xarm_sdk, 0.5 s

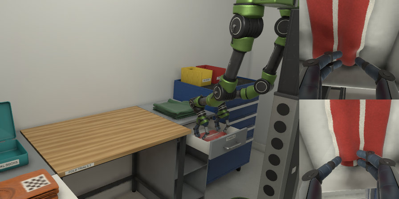R 406 -157 736, 2 0 -100, 100 -1 2, 33, tips 0 -25 145, 12 25 147, -12 25 146. L 409 71 736, 2 0 -100, -100 2 -2, 27, tips 0 21 144, 12 -23 145, -12 -22 145. Base. Camera -672 1460 1497, 73 -62 -28, -64 -77 3
right.set_servo_cartesian([405.6, -156.6, 735.9, 178.8, -0.2, 89.2])
right.set_gripper_position(225)
right.move_thumb(0.0, -25.3, 145.1)
right.move_index(11.5, 25.0, 146.5)
right.move_middle(-11.5, 25.3, 146.4)
left.set_servo_cartesian([409.2, 70.8, 735.6, -179.0, 0.2, -90.9])
left.set_gripper_position(182)
left.move_thumb(0.0, 21.3, 143.9)
left.move_index(11.5, -23.2, 145.3)
left.move_middle(-11.5, -22.5, 145.5)
base.move(0.0, 0.0, 0.0)

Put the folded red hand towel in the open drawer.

right.set_servo_cartesian([405.8, -158.0, 735.3, 178.8, -0.2, 89.2])
right.set_gripper_position(198)
right.move_thumb(0.0, -23.6, 145.7)
right.move_index(11.5, 22.9, 146.4)
right.move_middle(-11.5, 22.8, 146.4)
left.set_servo_cartesian([410.1, 73.6, 734.9, -179.0, -0.1, -90.6])
left.set_gripper_position(204)
left.move_thumb(0.0, 24.5, 146.0)
left.move_index(11.5, -23.0, 147.0)
left.move_middle(-11.5, -23.3, 147.1)
base.move(0.1, 0.2, 0.0)
